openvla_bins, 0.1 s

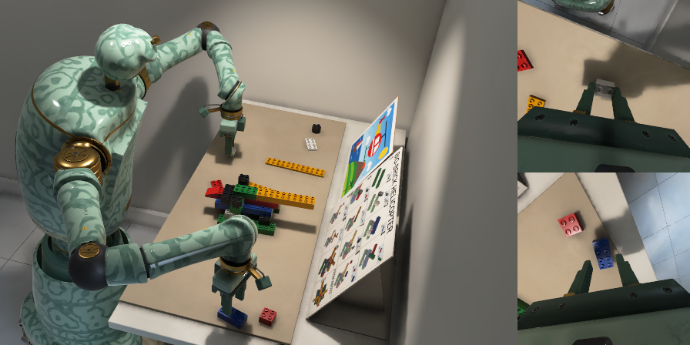R -58 295 1291, -6 80 60, -52 49 -70, 43. L -93 -80 1819, -6 79 60, 14 -59 79, 31. Base. Camera 1084, 7 -80 -60

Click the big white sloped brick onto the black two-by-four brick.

128 128 128 128 128 128 100 128 126 115 127 150 145 0 128 128 128
